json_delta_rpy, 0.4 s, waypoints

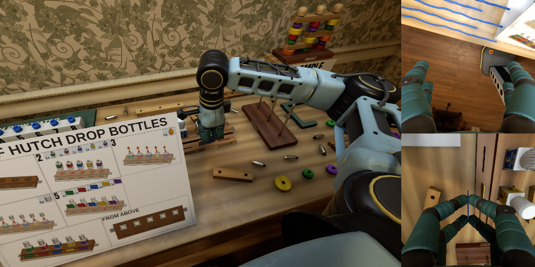R 427 -251 102, 4 -2 -100, 97 -24 4, 0, tips 18 -7 130, 19 7 131, -19 7 131, -19 -7 131. L 329 403 242, 0 0 -100, 0 -100 0, 112, tips 19 66 131, 19 -66 131, -19 -66 131, -19 66 131. Base. Head -30 48. Camera 121 -40 519, 58 -34 -74, -51 -86 0

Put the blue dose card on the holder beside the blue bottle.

{"right": {"position": {"x": 42.8, "y": 63.5, "z": -32.7}, "rotation": {"roll": 0.2, "pitch": -1.5, "yaw": -0.1}, "thumb": {"thumb_x": 0.0, "thumb_y": 4.8, "thumb_z": -2.0}, "index": {"index_x": 0.0, "index_y": -6.9, "index_z": -3.1}, "middle": {"middle_x": 0.0, "middle_y": -8.3, "middle_z": -3.6}, "ring": {"ring_x": 0.0, "ring_y": 8.4, "ring_z": -3.6}}, "left": {"position": {"x": 0.0, "y": 0.7, "z": -0.2}, "rotation": {"roll": -0.1, "pitch": 0.0, "yaw": 0.0}}, "base": {"forward": 0.0, "left": -0.1, "turn_left": 0.0}}
